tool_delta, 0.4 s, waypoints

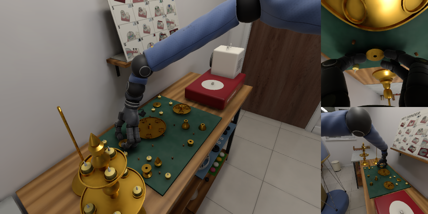R -195 571 551, -30 91 -29, 62 -4 -78, 38, tips 0 -31 159, 15 32 161, -15 27 159. Base. Camera 1373, -3 57 82, 100 5 0

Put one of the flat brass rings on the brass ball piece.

R499500496500500500483t500508497i500491497m500496499 B500500500
